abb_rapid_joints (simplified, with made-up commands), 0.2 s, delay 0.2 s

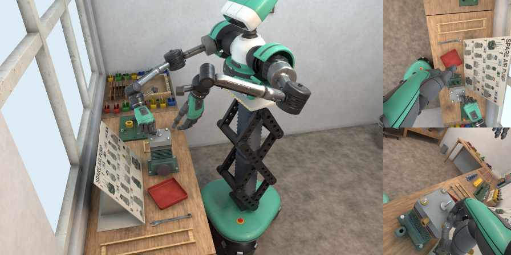R joints 74 11 -76 50 105 -71 -68, 544 29 191, 0 1 -100, -15 99 1, 9, tips 18 30 107, 17 64 108, 6 43 74, -10 40 66, -22 39 59. L joints 95 71 -72 90 -69 91 -49, 502 302 450, 32 -85 -41, 8 -41 91, 10, tips 69 -88 87, 29 -109 120, 5 -116 127, -18 -110 121, -41 -93 104. Torso joints 382. Base. Camera 838 1257 1057, -31 -77 -56, -91 40 -4
T_ROB_R: MoveAbsJ [74.5,11.3,-76.0,50.2,105.2,-71.0,-67.8], v10, fine, tool0;
T_ROB_R: g_MoveTo 9.1;
T_ROB_R: Set_thumb [17.6,29.8,106.6];
T_ROB_R: Set_index [17.5,64.5,108.1];
T_ROB_R: Set_middle [5.9,43.4,73.8];
T_ROB_R: Set_ring [-9.7,39.8,65.7];
T_ROB_R: Set_little [-21.6,39.1,58.9];
T_ROB_L: MoveAbsJ [94.6,71.3,-71.6,89.7,-69.0,90.7,-49.1], v10, fine, tool0;
T_ROB_L: g_MoveTo 10.0;
T_ROB_L: Set_thumb [68.9,-87.9,86.9];
T_ROB_L: Set_index [28.9,-109.4,120.0];
T_ROB_L: Set_middle [5.4,-116.3,127.2];
T_ROB_L: Set_ring [-18.3,-109.6,121.4];
T_ROB_L: Set_little [-41.5,-93.0,104.4];
Set_torso [381.6];
Set_base [0.0,0.0,0.0];

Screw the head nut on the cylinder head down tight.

T_ROB_R: MoveAbsJ [74.6,10.7,-76.1,49.0,105.5,-71.5,-68.7], v30, fine, tool0;
T_ROB_R: g_MoveTo 7.6;
T_ROB_R: Set_thumb [17.6,32.4,106.6];
T_ROB_R: Set_index [18.0,61.7,108.0];
T_ROB_R: Set_middle [5.8,43.6,74.1];
T_ROB_R: Set_ring [-9.7,39.8,65.9];
T_ROB_R: Set_little [-21.4,39.2,59.0];
T_ROB_L: MoveAbsJ [94.6,71.3,-71.6,89.5,-68.9,90.8,-49.3], v10, fine, tool0;
T_ROB_L: g_MoveTo 9.7;
T_ROB_L: Set_thumb [68.3,-87.2,86.9];
T_ROB_L: Set_index [28.8,-109.6,120.0];
T_ROB_L: Set_middle [5.4,-116.5,127.2];
T_ROB_L: Set_ring [-18.3,-109.8,121.3];
T_ROB_L: Set_little [-41.3,-92.6,104.5];
Set_base [-0.1,0.0,0.0];
